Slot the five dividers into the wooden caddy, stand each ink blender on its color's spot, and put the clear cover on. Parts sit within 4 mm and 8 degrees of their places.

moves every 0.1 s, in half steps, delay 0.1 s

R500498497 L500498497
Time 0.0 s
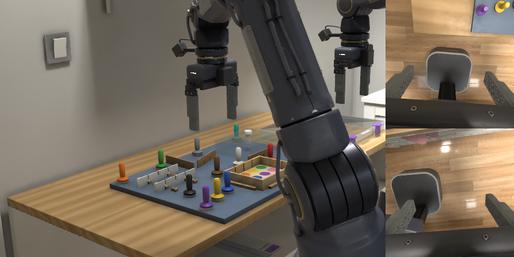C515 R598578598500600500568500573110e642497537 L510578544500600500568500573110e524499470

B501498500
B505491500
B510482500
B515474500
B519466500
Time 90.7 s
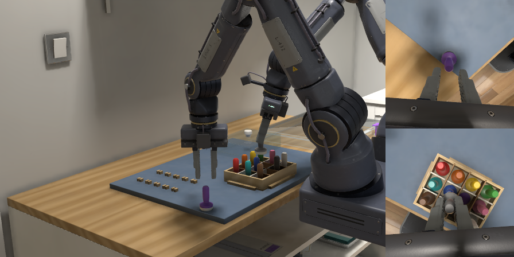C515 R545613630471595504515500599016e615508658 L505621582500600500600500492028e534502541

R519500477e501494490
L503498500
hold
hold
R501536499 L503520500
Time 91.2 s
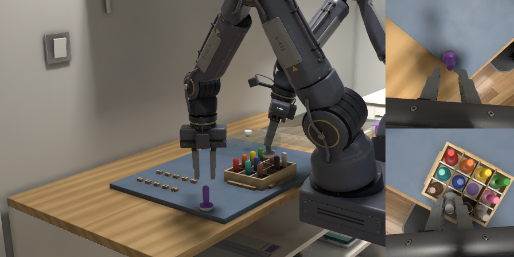C515 R548614626471596504515500599016e615506655 L505621582500600500600500492028e534502541

R501572499 L503544500
R501580499 L501550499
R501560499 L501540499
R504540498 L503528500
R504524501e480512498 L503518500
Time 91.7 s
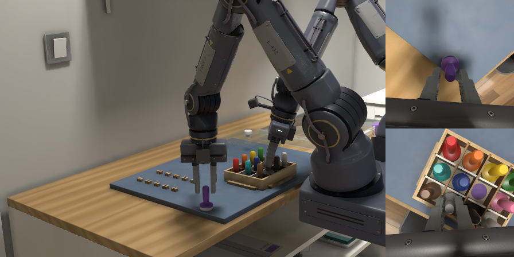C515 R548629626471596504515500599016e604511652 L505631582500600500600500492028e528506546

R503510500e490508502 L503508500
R503502500e497504503
Re499502501
R503500500500500500512 L503498500500500500484
hold
hold
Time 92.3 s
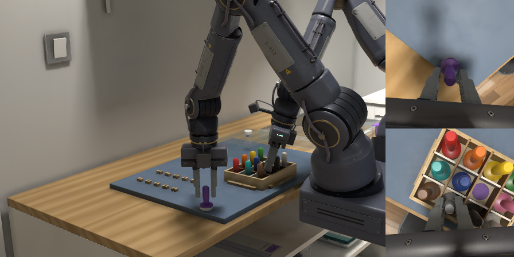C515 R548632626471596504515500599016e601512652 L505633582500600500600500492028e527507548

hold
hold
hold
R501492499500500500514 L501492501
R500454500 L504462504500500500494
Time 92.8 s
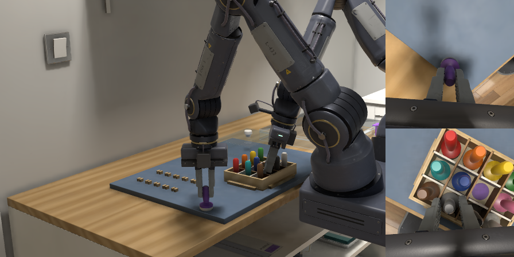C515 R548632626471596504515500599028e601512652 L505633582500600500600500492016e527507548

R502418507 L510430512
R501416540500500497500 L526416530
R496444574500500492500 L541424550
R493474601498500487500 L551442568
R492494608498500487500 L559462578
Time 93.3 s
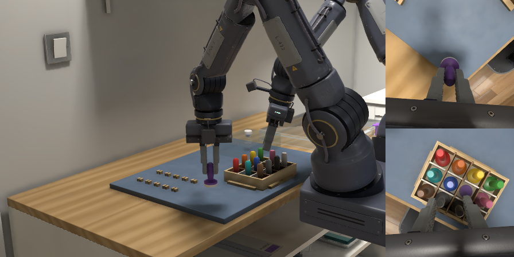C515 R548617633474596504515500599042e615508658 L510618588500600500600500492016e536501542

R493504609498500487500 L563480582
R493504609498500490500e513536551 L565492583
R492502611498500490500 L565498583
R492502611500500489500 L565502583
R492502608500500489500 L565502583
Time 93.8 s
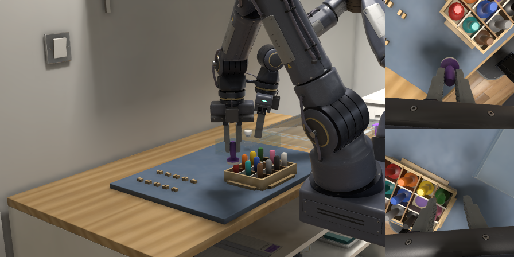C515 R545617663484599502515501599042e620516672 L526612610500600500600500492016e538501553

R492504608500500489500 L565502583
R493504609500500489500 L566502582
R492502608500500489500 L565504580
R493502595500500489500 L554502571
R495502575498500490500 L544502558
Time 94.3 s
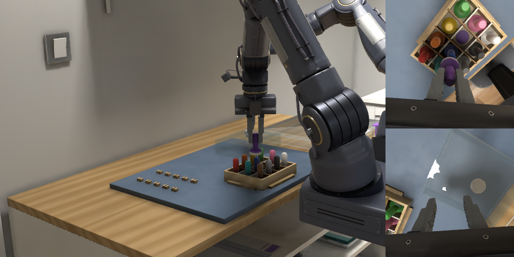C515 R543618692495600500515500599042e616527680 L542614632500600500600500492016e541505572

R498500542500500494500 L526500533
hold
hold
hold
hold
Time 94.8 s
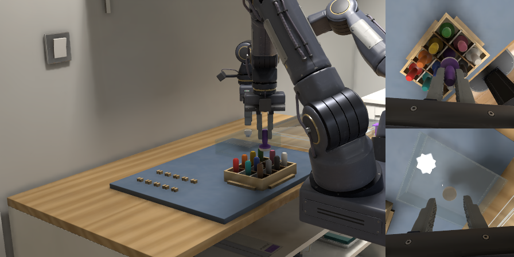C515 R542618703500600500515500599042e613532682 L548614640500600500600500492016e543507579

hold
R499514499 L500538497
R499528499 L500574497
R499540501e492524512 L500582497
R500536500e495524511 L500560497
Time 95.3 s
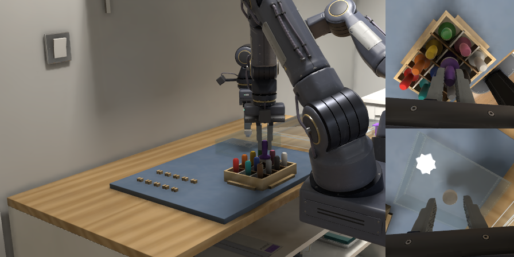C515 R542622703500600500515500599042e612534683 L548624640500600500600500492016e542509583

R501528496 L500542497
R501518496 L501524499
R501508499 L501510499
hold
hold
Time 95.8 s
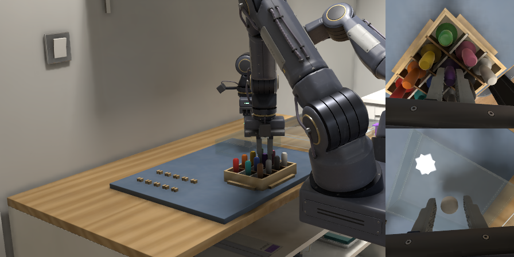C515 R542628703500600500515500599042e611537685 L548632640500600500600500492016e541514589

R500498497500500500477 L500502497500500500512
hold
hold
hold
hold
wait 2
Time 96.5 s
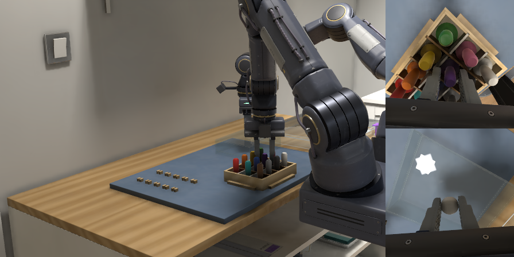C515 R542628703500600500515500599025e611537684 L548632640500600500600500492028e541514589

hold
R500492497 L500490497
R501462493500500500490 L498454496
R501428482 L494420486
R502412455 L476426461
R504418426 L456458433
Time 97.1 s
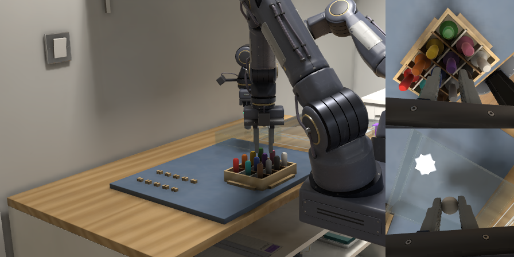C515 R542619700500600499515501599025e613533683 L547621638500600500600500492028e542510583

R504440405501500499500 L445486418
R505462392 L442498415
R505482387e503468473 L444504414
R507492385 L444504414
R507498385 L442504415
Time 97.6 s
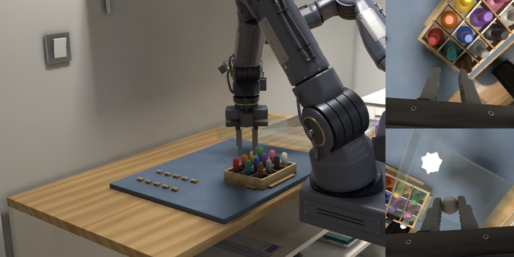C515 R543608674500600500515499599025e616520674 L533619617500600500600500492028e537504564

R507502385 L445504418
R505502384 L451504426
R505502389 L462502442
R507502399 L478500465
R506502418 L493500487
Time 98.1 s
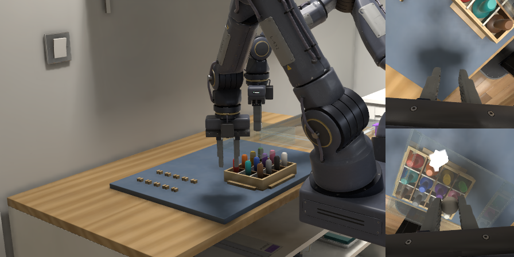C515 R544608644500600501515499599025e612515665 L520620599501600500600499492028e535502550

R504500455
hold
hold
hold
hold
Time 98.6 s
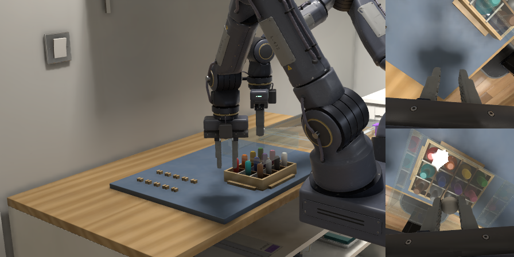C515 R545609636500600500515500599025e609513662 L519620598500600500600500492028e535502549

hold
R500528500
R500556500e473526513
R503554500
R503532500
R501518499
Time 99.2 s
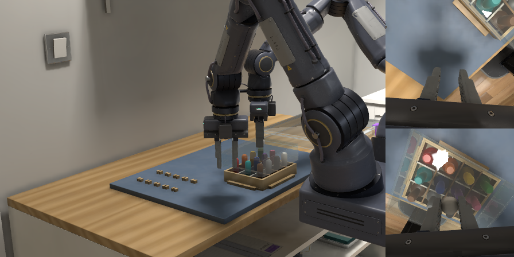C515 R544618636500600500515500599025e605517663 L519620598500600500600500492028e535502549

R501512499
R503510500
R503510500
hold
hold
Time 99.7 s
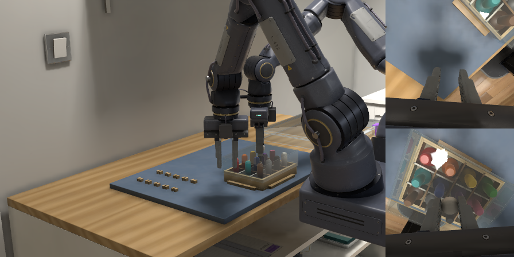C515 R544622636500600500515500599025e603519664 L519620598500600500600500492028e535502549

R501502499500502500517
hold
hold
hold
R503490500
R504454501
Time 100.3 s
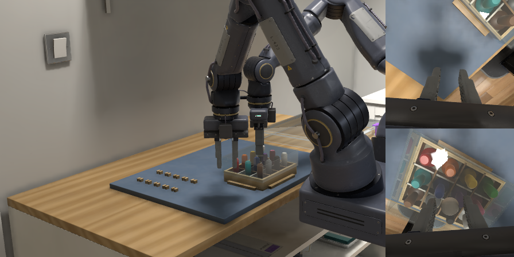C515 R544622636500600500516500599042e603519664 L519620598500600500600500492028e535502549

R509416503
R519408507
R527420515
R542440523
R553454528
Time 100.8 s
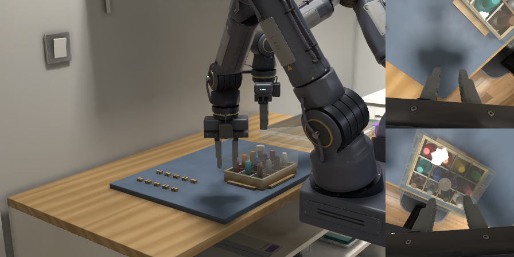C515 R548603639500600500516500599042e614511662 L519620598500600500600500492028e535502549

R555474530
R547490526
R530498515
hold
hold
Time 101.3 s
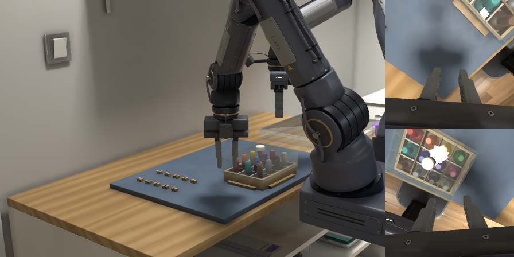C515 R559598645500600500516500599042e628506661 L519620598500600500600500492028e535502549

hold
hold
hold
hold
hold
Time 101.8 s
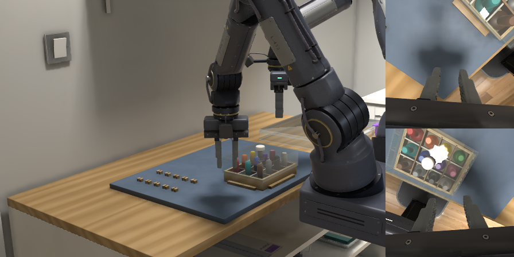C515 R559598645500600500516500599042e628506661 L519620598500600500600500492028e535502549

hold
hold
hold
hold
hold
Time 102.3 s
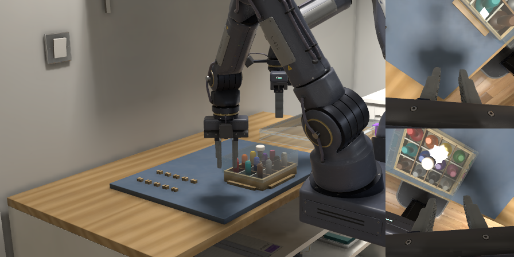C515 R559598645500600500516500599042e628506661 L519620598500600500600500492028e535502549

done
